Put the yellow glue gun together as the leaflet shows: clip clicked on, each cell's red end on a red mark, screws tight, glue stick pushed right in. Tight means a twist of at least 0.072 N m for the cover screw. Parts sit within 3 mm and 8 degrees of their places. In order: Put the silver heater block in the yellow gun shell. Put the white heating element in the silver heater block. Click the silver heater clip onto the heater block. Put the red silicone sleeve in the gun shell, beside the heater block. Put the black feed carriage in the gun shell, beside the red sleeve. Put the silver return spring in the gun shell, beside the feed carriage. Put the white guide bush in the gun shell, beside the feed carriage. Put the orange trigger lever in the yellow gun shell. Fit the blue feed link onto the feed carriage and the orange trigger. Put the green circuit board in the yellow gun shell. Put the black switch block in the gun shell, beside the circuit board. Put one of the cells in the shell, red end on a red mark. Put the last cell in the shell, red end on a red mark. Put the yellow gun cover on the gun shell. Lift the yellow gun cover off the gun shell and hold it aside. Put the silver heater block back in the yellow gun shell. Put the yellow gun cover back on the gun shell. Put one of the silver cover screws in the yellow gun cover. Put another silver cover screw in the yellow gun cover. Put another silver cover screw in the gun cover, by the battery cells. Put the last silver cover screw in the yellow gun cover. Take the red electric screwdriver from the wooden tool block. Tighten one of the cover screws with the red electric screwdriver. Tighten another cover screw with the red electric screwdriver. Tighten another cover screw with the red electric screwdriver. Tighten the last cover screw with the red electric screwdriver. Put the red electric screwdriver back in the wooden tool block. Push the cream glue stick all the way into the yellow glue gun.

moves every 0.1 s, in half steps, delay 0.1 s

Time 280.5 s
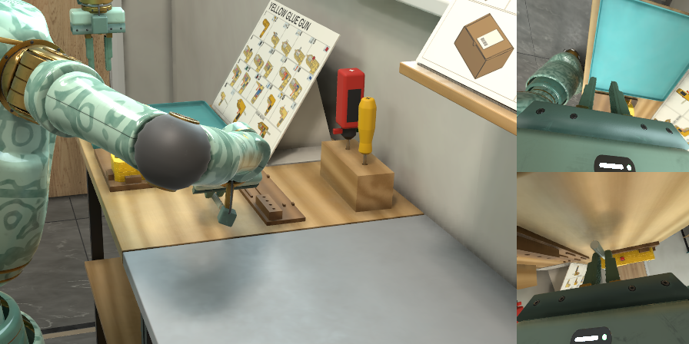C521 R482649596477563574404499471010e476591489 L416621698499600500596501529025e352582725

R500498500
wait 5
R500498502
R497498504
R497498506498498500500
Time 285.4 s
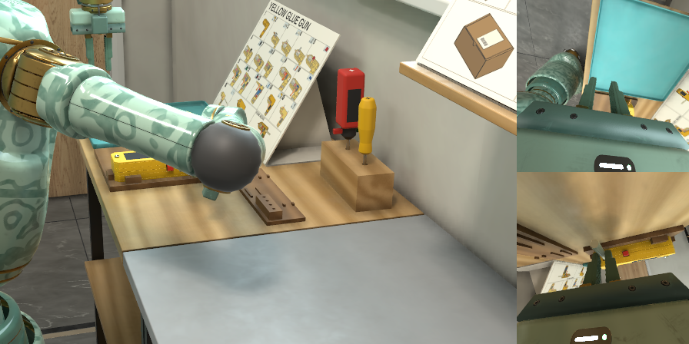C521 R475649620477564573405500470010e491599508 L416621698499600500596501529025e352582725

R496498510
R496500510
R496500510
R496498510498500500500
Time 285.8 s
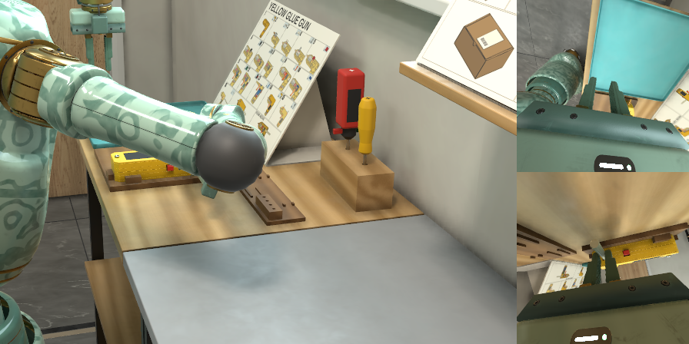C521 R474649622477564573405499470010e493600511 L416621698499600500596501529025e352582725

R496498512
R496498512
R496500510
R496500510
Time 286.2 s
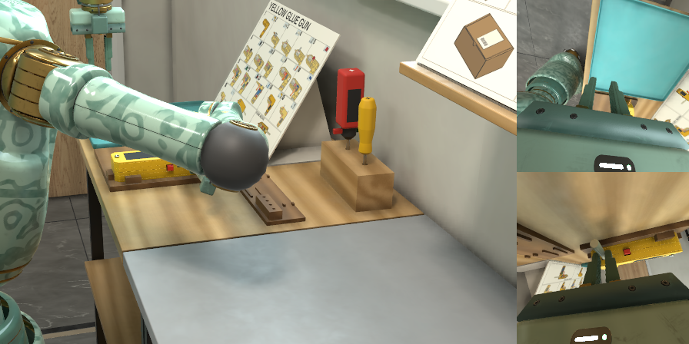C521 R473649625477564573405499470010e494601513 L416621698499600500596501529025e352582725

R496498510
R496498510
R496498510
R496498510
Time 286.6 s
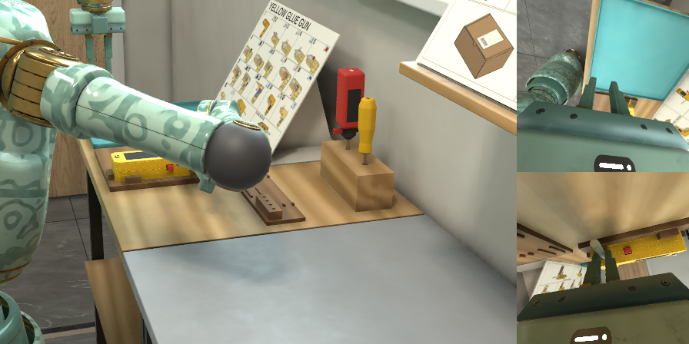C521 R473649627477564573405499470010e495601516 L416621698499600500596501529025e352582725

R494500509
R497500508
R500498500
hold
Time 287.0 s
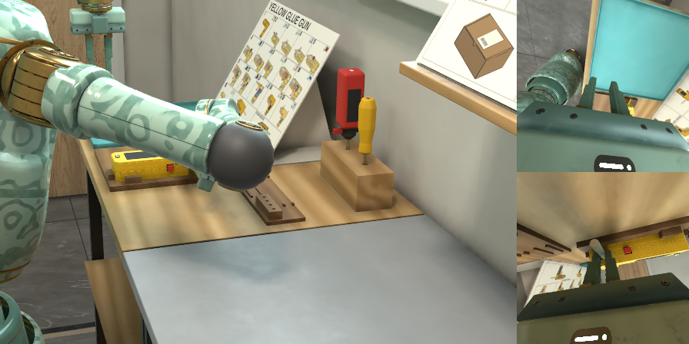C521 R472649628477565573404499470010e496602517 L416621698499600500596501529025e352582725

hold
R498500500
hold
hold
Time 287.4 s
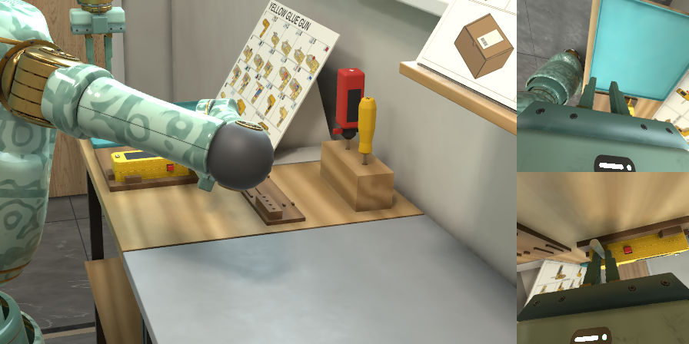C521 R472649628477564573404499470010e496602517 L416621698499600500596501529025e352582725

R498498500500500500514
hold
hold
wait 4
R501488492
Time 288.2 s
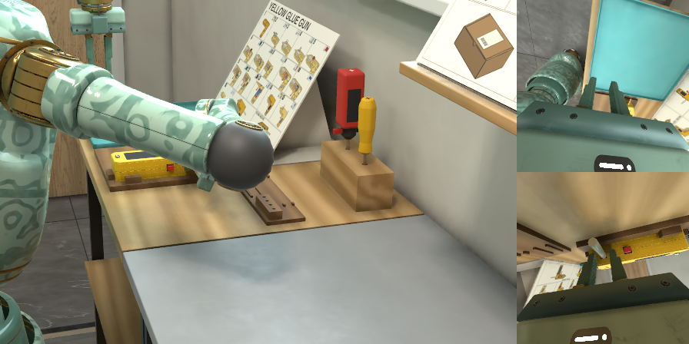C521 R472649628477564573404499470024e496602517 L416621698499600500596501529025e352582725

R503472484
R506450473
R512428461500500500540
R511416455500500500540
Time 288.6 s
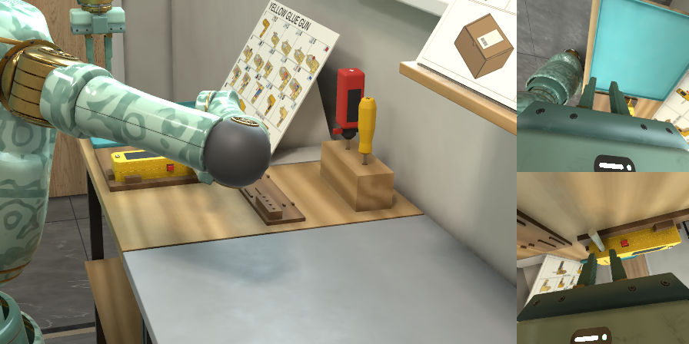C521 R473643625477564573404499471024e494599513 L416621698499600500596501529025e352582725

R511416455500498500535
R510426461
R507438469
R506454477
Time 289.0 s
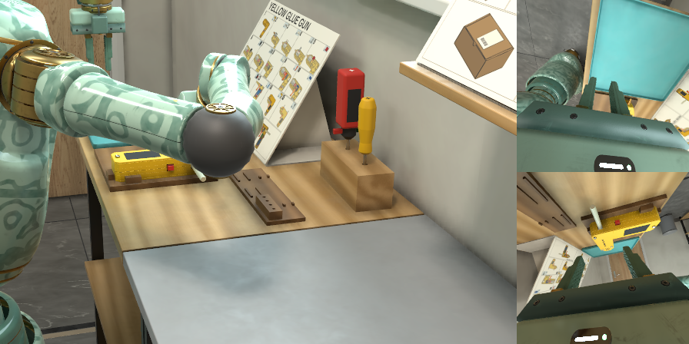C521 R476625616477565573404500470071e488591503 L416621698499600500596501529025e352582725

R505470485
R501484492
hold
R498498498
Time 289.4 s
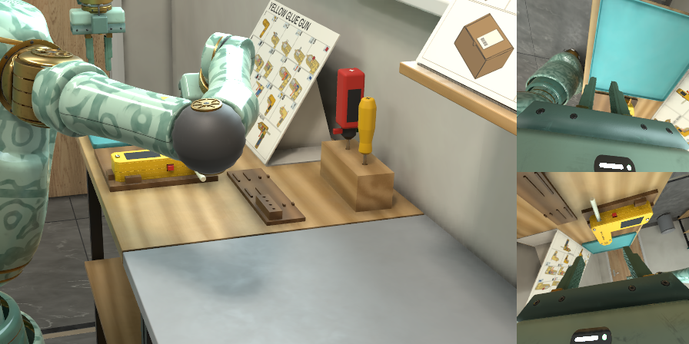C521 R477618612477565573405500470071e486589500 L416621698499600500596501529025e352582725

hold
hold
hold
hold
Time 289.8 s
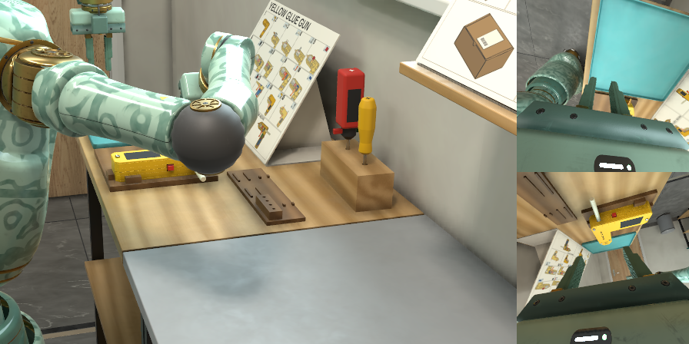C521 R477618612477565573405499470071e486589499 L416621698499600500596501529025e352582725

hold
hold
hold
hold
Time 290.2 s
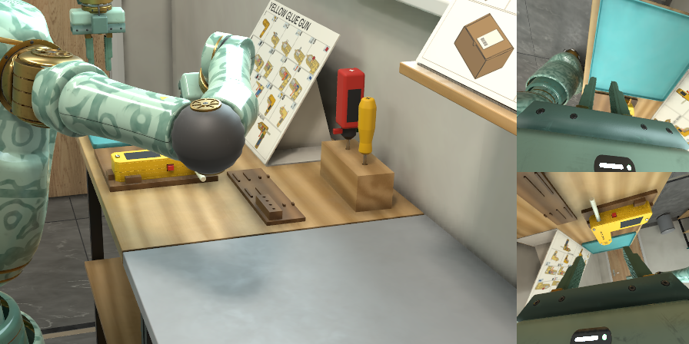C521 R477618612477565573405499470071e486589499 L416621698499600500596501529025e352582725

hold
hold
hold
hold
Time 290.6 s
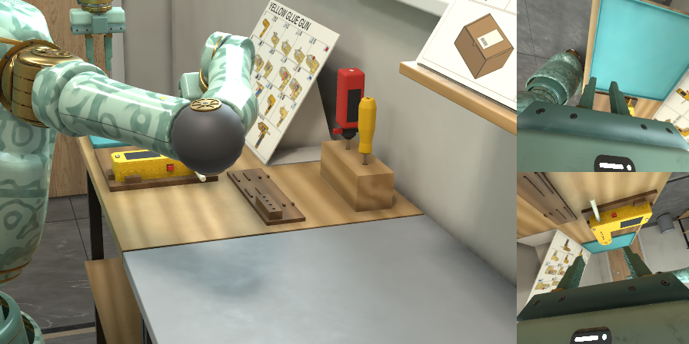C521 R477618612477565573405499470071e486589499 L416621698499600500596501529025e352582725

done
